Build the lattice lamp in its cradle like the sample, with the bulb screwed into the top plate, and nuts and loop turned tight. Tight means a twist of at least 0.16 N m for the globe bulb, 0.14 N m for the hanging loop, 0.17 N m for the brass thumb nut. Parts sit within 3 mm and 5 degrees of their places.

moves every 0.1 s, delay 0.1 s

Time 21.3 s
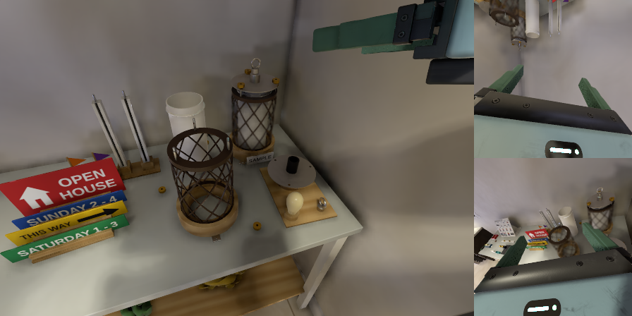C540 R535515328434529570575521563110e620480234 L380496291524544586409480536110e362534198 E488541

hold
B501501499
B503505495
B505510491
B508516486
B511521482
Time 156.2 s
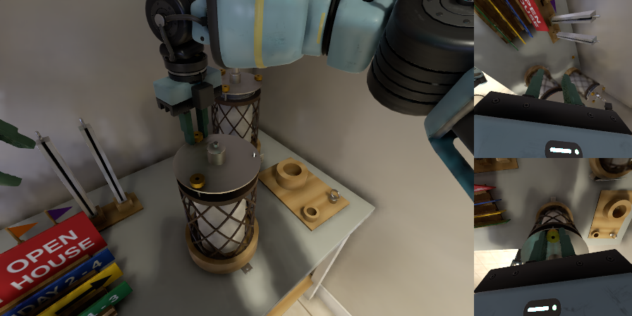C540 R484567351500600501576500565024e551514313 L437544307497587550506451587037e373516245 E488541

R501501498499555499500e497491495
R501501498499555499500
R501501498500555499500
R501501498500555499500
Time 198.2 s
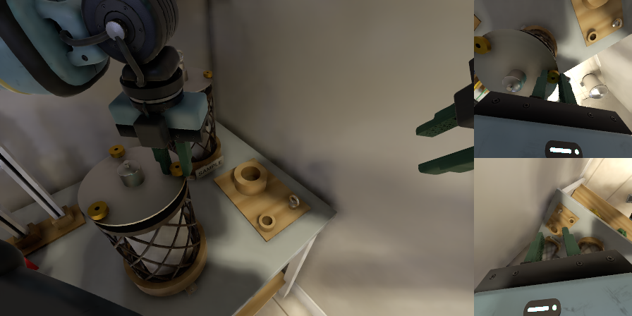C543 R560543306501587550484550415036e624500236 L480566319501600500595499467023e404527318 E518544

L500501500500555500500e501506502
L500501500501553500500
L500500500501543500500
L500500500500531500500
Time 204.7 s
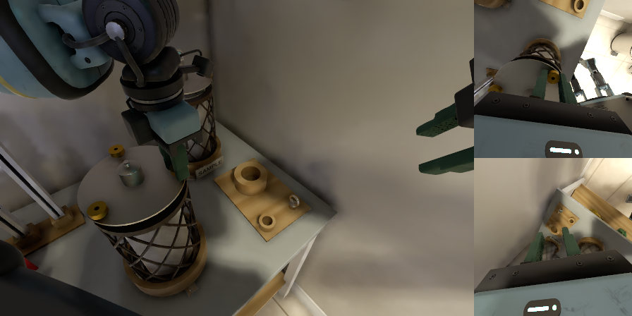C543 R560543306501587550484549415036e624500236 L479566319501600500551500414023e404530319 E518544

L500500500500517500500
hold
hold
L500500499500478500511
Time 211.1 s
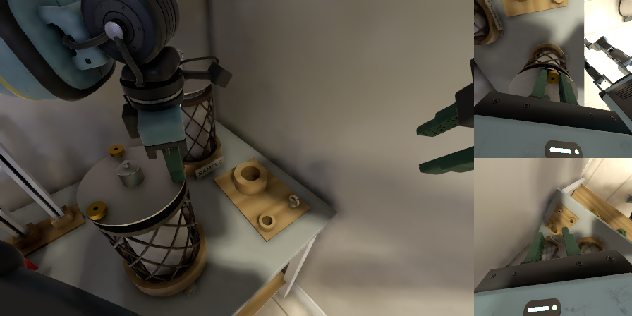C543 R560543306501587550484550415036e624500236 L480566319501600500526500404024e405531319 E518544

hold
hold
hold
L500500499500496500500
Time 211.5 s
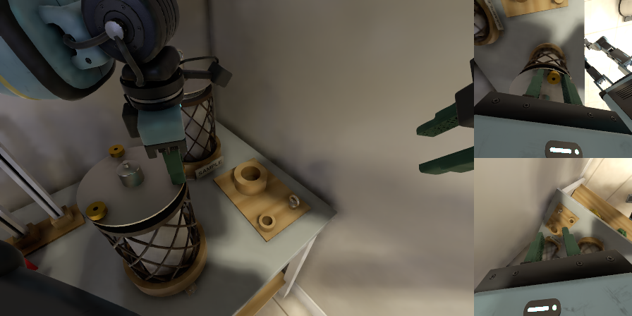C543 R560543306501587550484549415036e624500236 L480566319501600500526500403036e405531319 E518544

L500500499500477500500e497494498
L499500500500456500500
L500500500500447500500
L500501500499445500500e499493498
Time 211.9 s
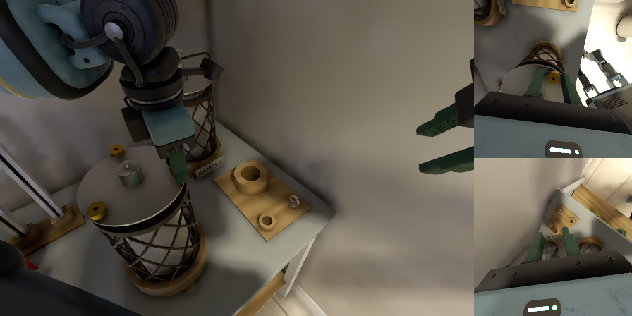C543 R560543306501587550484550415036e624500236 L479566319501600501557500418036e404529318 E518544

L500500500499444500500
L500499500500445500500
L500500500500445500500e499493498
L500500500500445500500
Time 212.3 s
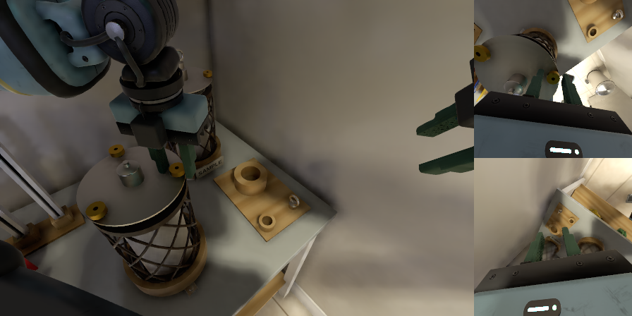C543 R560543306501587550484549415036e624500236 L479566319501600500599499487036e404527318 E518544

L500500500500444500500
L500500500500444500500e499492497
L500500500499445500500
L500499500500447500500
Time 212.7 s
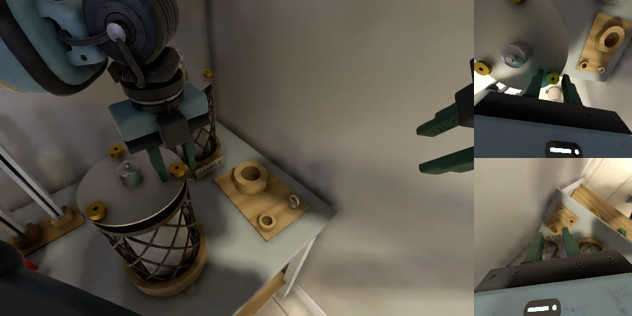C543 R560543306501587550484550415036e624500236 L479566319500600501575499566036e403523317 E518544

L500501500500457500500e499492497
L500499500500469500500
L500493500500483500500
L500487500
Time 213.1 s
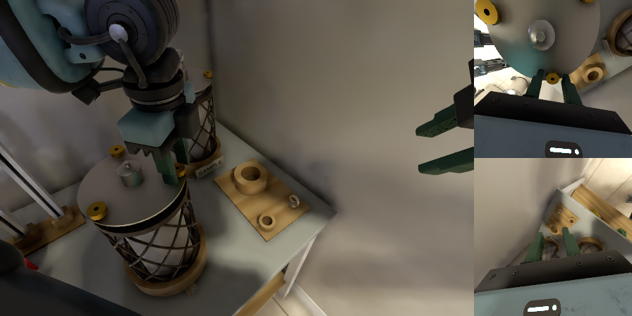C543 R560543306501587550484549415036e624500236 L479566319500600500520499598036e403520316 E518544

L500481500500498500500
L499478500500497500503
L497479498500493500500
L494483495500488500500
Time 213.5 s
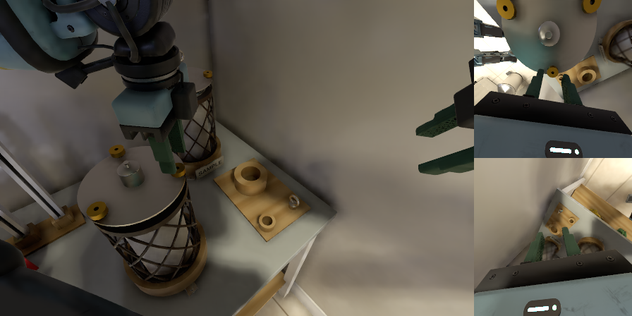C543 R560543306501587550484550415036e624500236 L479559319501600501513499599037e403517315 E518544

L491486492500484500500
L487488489500482500500
L483490487500482500500
L482493485500482500500e483496487
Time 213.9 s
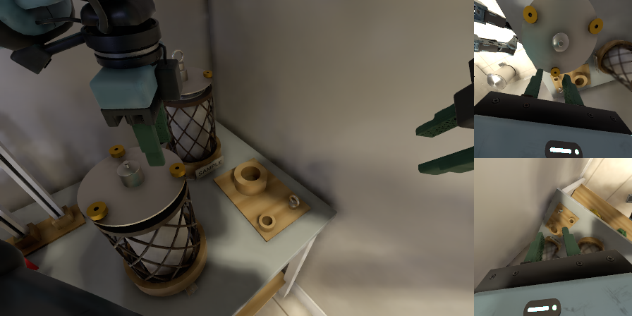C543 R560543306501587550484550415036e624500236 L475552316501600501490499600039e400514312 E518544

L482496485499481501500e484496487
L482499485499481501500e483499487
L482503485500482500500
L482508486500482500500
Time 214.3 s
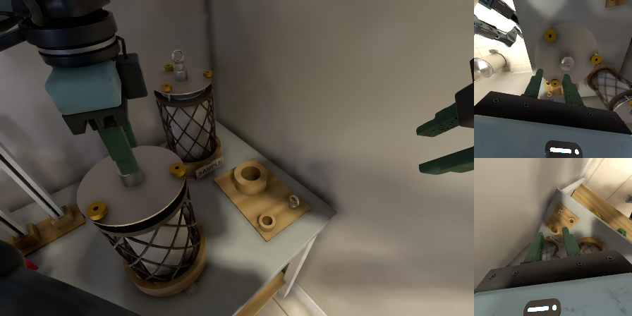C543 R560543306501587550484550415036e624500236 L467550309500600500462500593039e393513306 E518544

L484512487500482501500
L486515488500482501500
L488516490500483500500
L490514492499485500500
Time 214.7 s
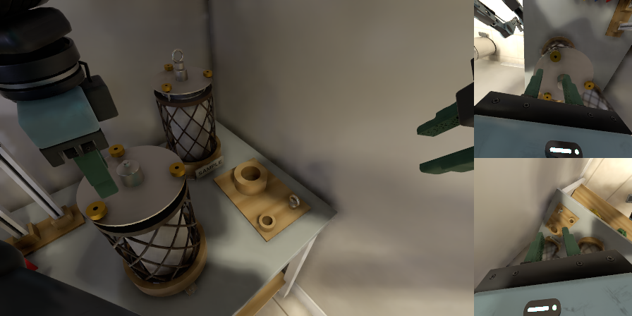C543 R560543306501587550484550415036e624500236 L460555303500600501438499579039e385516301 E518544

L491510493499490500500
L493506494500495500500
L496503496
hold
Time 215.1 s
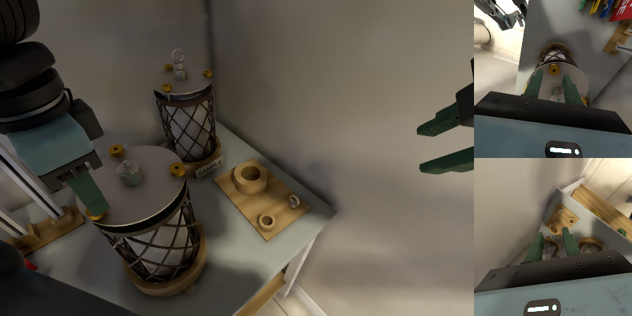C543 R560543306501587550484550415036e624500236 L456559300500600500426500568039e381520298 E518544

L500500500500500500500
hold
L500501500
L500506501
L500512501
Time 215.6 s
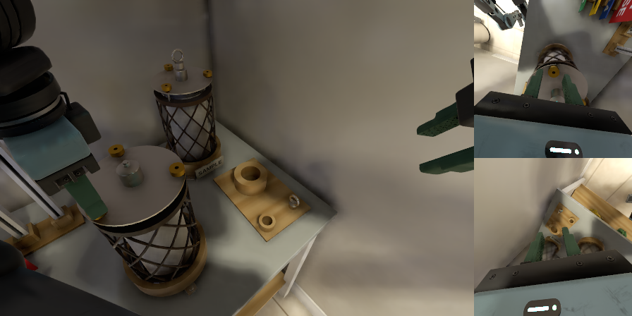C543 R560543306501587550484550415036e624500236 L456560300500600500426500567039e380520298 E518544

L500514501
L499513500
L500508500
L500503500
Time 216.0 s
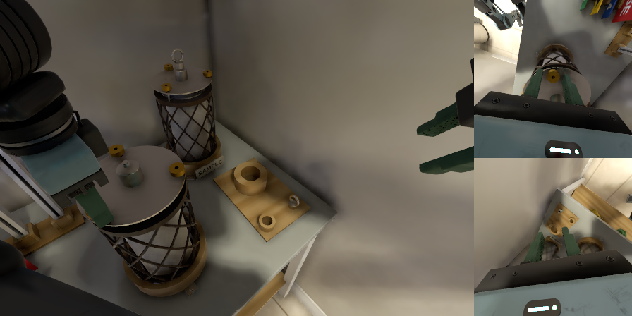C543 R560543306501587550484549415036e624500236 L456566300500600500426500567039e380523298 E518544

hold
L500500500500500500475
hold
hold
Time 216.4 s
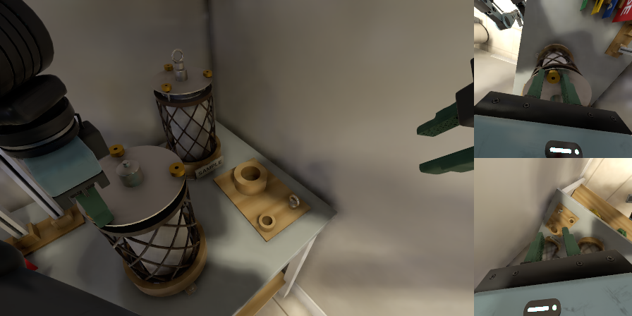C543 R560543306501587550484550415036e624500236 L456566300500600500426500567026e380523299 E518544

hold
L500500500500504500500e501497499
L500500500500523500500e499498499
L500500500500544500500
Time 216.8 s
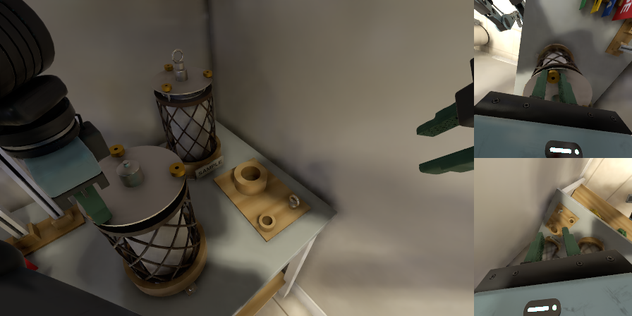C543 R560543306501587550484550415036e624500236 L456566300500600500431500572023e380523299 E518544

L500500500500553500500
L500500500500555500500
L500500500499556500500e500501501
L500500500499556500500
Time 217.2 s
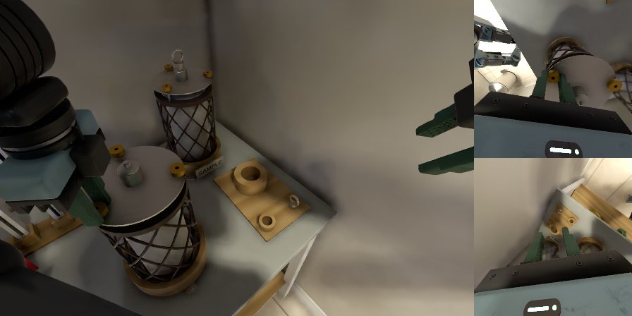C543 R560543306501587550484549415036e624500236 L456566300500600500502500600023e380525300 E518544

L500500500500556499500
L500500500500556499500
L500500501500556500500e500504502
L501500501499556500500
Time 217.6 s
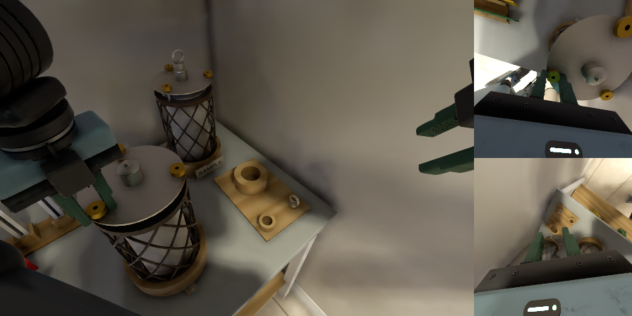C543 R560543306501587550484550415036e624500236 L456566300500600500576500565024e380526300 E518544

L502500501499556500500e502502503
L502500501500554499500
L502500501500545499500
L501500501500532500500
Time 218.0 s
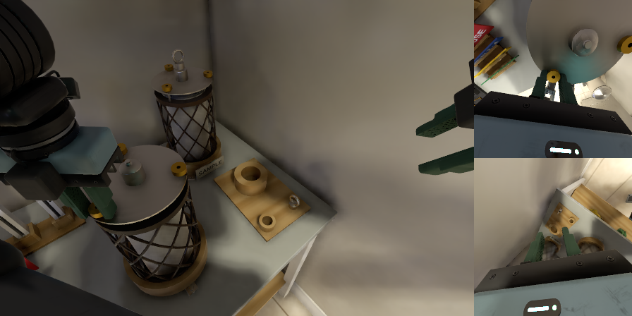C543 R560543306501587550484549415036e624500236 L456566300500600500599500490023e380528301 E518544

L501500501500517500500
L502500500
hold
hold
L502500500500524499500e499499499
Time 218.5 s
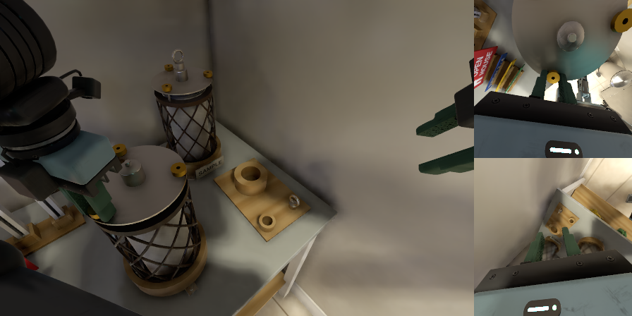C543 R560543306501587550484550415036e624500236 L456566300500600500595500469024e381529301 E518544

L502500500500547499500
L502500500500555499500
L502500499500553499500e502502501
L501500499500539500500
